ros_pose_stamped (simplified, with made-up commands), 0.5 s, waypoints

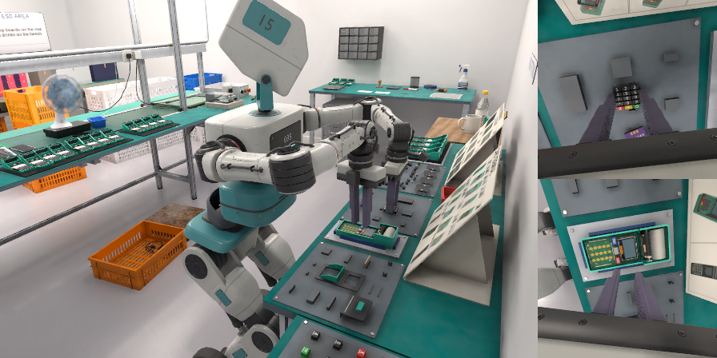R 406 -49 834, 8 -1 -100, 95 -31 8, 26. L 439 202 775, 0 0 -100, -1 -100 0, 44. Base. Camera 659 -983 1361, -47 79 -39, 87 50 -3
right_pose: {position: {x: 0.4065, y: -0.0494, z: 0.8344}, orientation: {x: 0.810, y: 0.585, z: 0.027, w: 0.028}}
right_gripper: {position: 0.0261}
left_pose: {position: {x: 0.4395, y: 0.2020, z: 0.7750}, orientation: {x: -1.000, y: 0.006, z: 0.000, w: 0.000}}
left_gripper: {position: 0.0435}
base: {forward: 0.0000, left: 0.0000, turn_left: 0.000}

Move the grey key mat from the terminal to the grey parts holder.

right_pose: {position: {x: 0.3968, y: -0.0135, z: 0.8269}, orientation: {x: 0.713, y: 0.699, z: 0.033, w: 0.032}}
right_gripper: {position: 0.0143}
left_pose: {position: {x: 0.4392, y: 0.2016, z: 0.7740}, orientation: {x: -1.000, y: 0.006, z: 0.000, w: 0.000}}
left_gripper: {position: 0.0381}
